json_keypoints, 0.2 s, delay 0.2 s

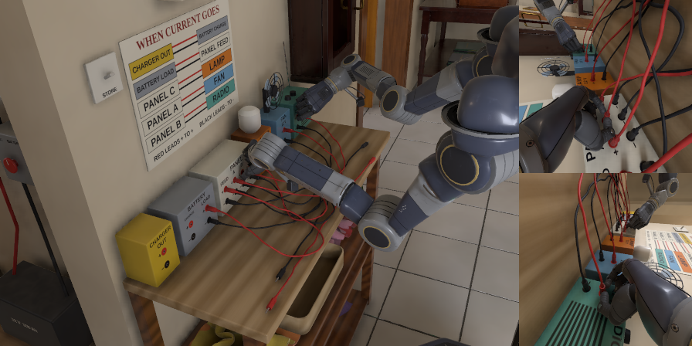R 665 -404 74, 79 5 -62, -6 100 0, 2, tips 18 34 106, 19 57 108, 7 46 63, -10 43 55, -22 42 51. L 659 -33 71, 73 1 -69, -1 100 0, 2, tips 21 -36 106, 18 -60 107, 7 -45 63, -10 -43 55, -22 -42 50. Base. Camera 61 919 757, 43 -74 -52, -88 -46 -7
{"right": {"points": [570.1, -409.4, 148.1, 665.2, -414.7, 74.2, 663.9, -392.5, 74.3], "thumb": [17.7, 34.1, 106.1], "index": [19.0, 57.1, 107.6], "middle": [6.7, 45.6, 62.7], "ring": [-10.3, 43.3, 55.5], "little": [-22.4, 42.4, 50.7]}, "left": {"points": [571.9, -34.3, 153.5, 659.1, -22.6, 71.3, 659.3, -44.1, 71.2], "thumb": [20.6, -35.7, 106.4], "index": [18.5, -59.7, 107.3], "middle": [6.6, -44.7, 62.9], "ring": [-10.0, -43.0, 55.3], "little": [-22.1, -41.9, 50.3]}, "base": [0.0, 0.0, 0.000]}

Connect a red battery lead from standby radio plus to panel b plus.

{"right": {"points": [551.4, -403.9, 163.8, 646.2, -415.9, 89.7, 645.5, -386.8, 89.8], "thumb": [17.5, 30.5, 106.3], "index": [18.0, 63.1, 107.6], "middle": [6.7, 44.6, 68.9], "ring": [-10.3, 41.3, 59.5], "little": [-21.4, 40.2, 56.9]}, "left": {"points": [559.1, -32.4, 165.9, 646.3, -17.6, 83.5, 646.4, -45.5, 83.4], "thumb": [20.9, -31.0, 107.5], "index": [17.8, -62.9, 107.2], "middle": [6.6, -45.4, 62.2], "ring": [-10.2, -42.8, 55.5], "little": [-21.4, -41.9, 51.0]}}
